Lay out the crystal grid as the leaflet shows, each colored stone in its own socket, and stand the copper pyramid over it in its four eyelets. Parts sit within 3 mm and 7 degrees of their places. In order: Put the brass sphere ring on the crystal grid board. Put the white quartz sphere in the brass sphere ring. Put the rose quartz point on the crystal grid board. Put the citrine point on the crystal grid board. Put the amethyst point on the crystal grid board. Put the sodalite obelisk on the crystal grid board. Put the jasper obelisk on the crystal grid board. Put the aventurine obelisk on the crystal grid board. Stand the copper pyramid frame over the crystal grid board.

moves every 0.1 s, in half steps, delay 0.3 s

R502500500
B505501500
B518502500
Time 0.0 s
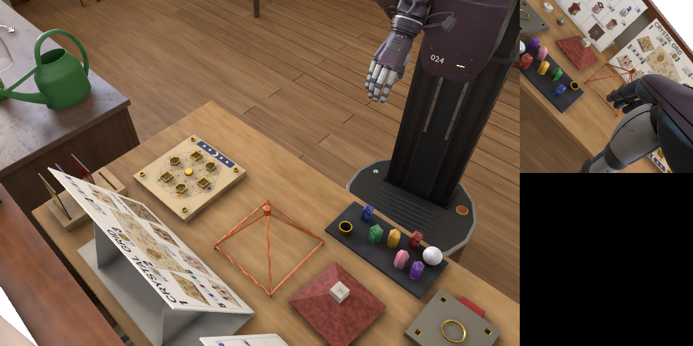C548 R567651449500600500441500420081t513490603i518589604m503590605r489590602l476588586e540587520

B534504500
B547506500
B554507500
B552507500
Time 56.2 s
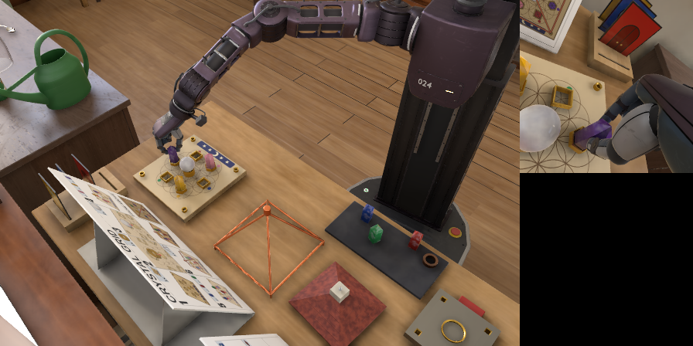C548 R431702456500600501404501471009t513523604i513553605m505538553r492535547l482535543e501639508

R502504500
hold
hold
R502500500t500509498i501492498
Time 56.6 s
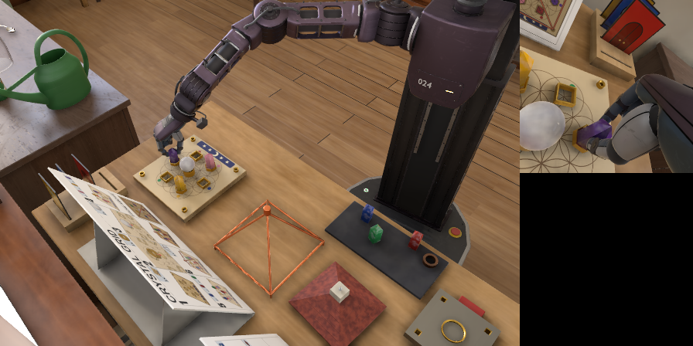C548 R431704456500600501404500471009t513523604i513553605m505538553r492535547l482535543e501640507

R502498500t500501500i500499500
Rt500498500i500502500
Rt500496500i500504500
Rt500492500i500509500m500500502r500500501l500500501
Rt500492500i500509500m500499504r500499503l501498502
Rt500496500i500506500m500500505r500499506l501498505
Rm500500505l500499503
R504488501t500501500m500500505l500500502
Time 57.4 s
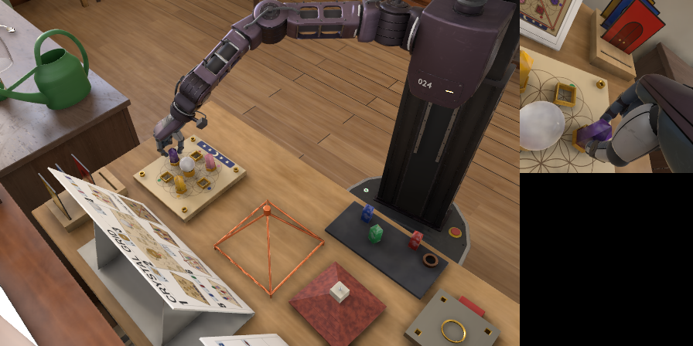C548 R431704456500600501404501471016t513519605i513557606m505538553r492535547l482535543e501640507

R504470501m500499504r500499502l500500501
R521454493m500499503r500500502
R552446478500498500500l500500501
R584454467498494500500m500500501r500500502l500500501
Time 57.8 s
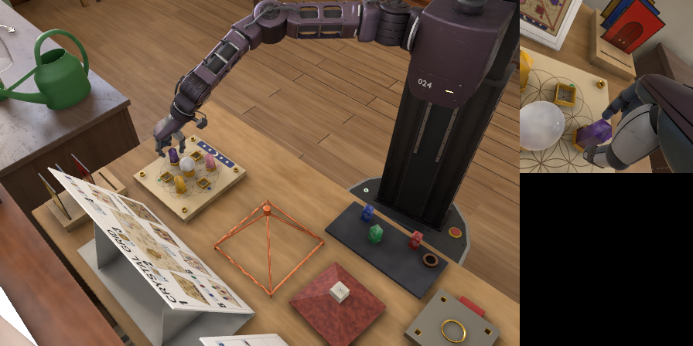C548 R431703456500600501404501471023t513515605i513563606m505537559r492534553l482533547e501640508

R604472460496488499500l500500501
R610488459496484497500l500500501
R612496455495482495500l500500501
R614500455495482495500
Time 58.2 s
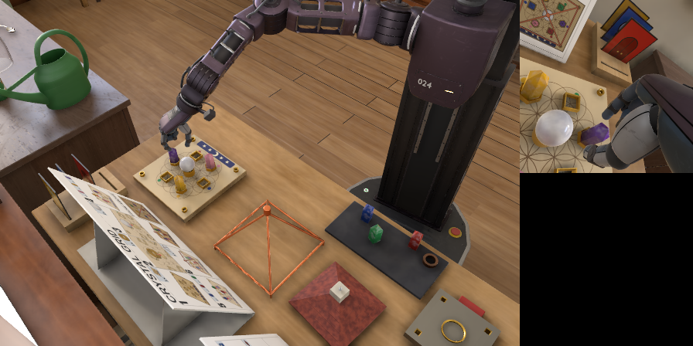C548 R439694452500600500405500469022t513515605i513563606m505536562r492534555l482533548e501636513

R614500455495480495500l501500501
R614500455495480495500
R615500453495480493500e499492492
R612502455495480493500
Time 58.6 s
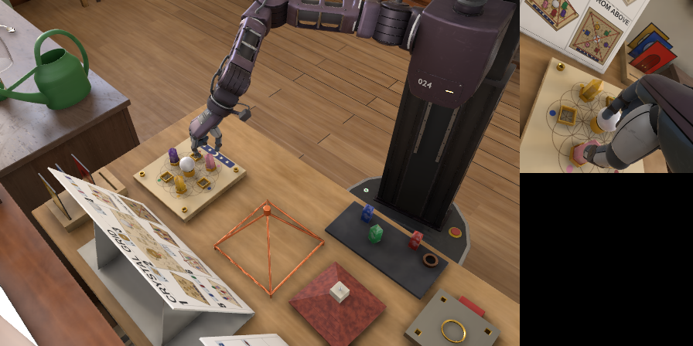C548 R460693444502600497409500459022t513515605i513563606m505536562r492533556l482533549e502635518

R612500455495480495500
R612500455495480495500
R614500455495480495500
R615500453495480495500e498488449
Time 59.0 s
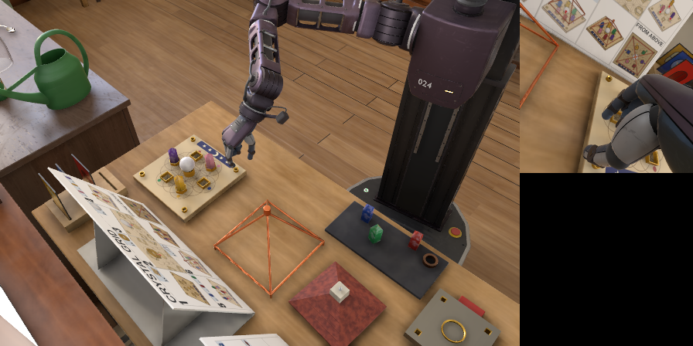C548 R482693435505600494415501447022t513515605i513563606m505536562r492533556l483533550e502634517

R612500455495480495500
R610498455495480495500
R612500457495480495500
R612500455495480495500e506494426
